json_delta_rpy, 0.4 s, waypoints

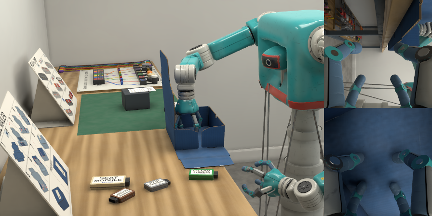R 442 8 815, -1 0 -100, -43 90 0, 60, tips 0 -37 123, 36 0 123, 0 37 123, -36 0 122. L 290 301 752, 51 -86 -4, 61 34 72, 66, tips 0 40 123, 40 0 123, 0 -40 123, -39 0 123. Base. Camera 713 1724 1372, -10 -96 -26, -99 12 -4

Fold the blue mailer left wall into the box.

{"right": {"position": {"x": -1.7, "y": -1.0, "z": -11.1}, "rotation": {"roll": -0.7, "pitch": 1.4, "yaw": -0.5}, "thumb": {"thumb_x": 0.0, "thumb_y": -1.0, "thumb_z": 1.0}, "index": {"index_x": 0.8, "index_y": 0.0, "index_z": 0.2}, "middle": {"middle_x": 0.0, "middle_y": -0.9, "middle_z": 0.8}, "ring": {"ring_x": -4.0, "ring_y": 0.0, "ring_z": 2.0}}, "left": {"position": {"x": 43.2, "y": 1.6, "z": 16.5}, "rotation": {"roll": 0.0, "pitch": 0.1, "yaw": -0.5}, "thumb": {"thumb_x": 0.0, "thumb_y": -0.4, "thumb_z": 0.5}, "index": {"index_x": -0.7, "index_y": 0.0, "index_z": -0.4}, "middle": {"middle_x": 0.0, "middle_y": 0.5, "middle_z": -0.7}, "ring": {"ring_x": -0.2, "ring_y": 0.0, "ring_z": 0.0}}, "base": {"forward": 0.1, "left": 0.0, "turn_left": 0.0}}
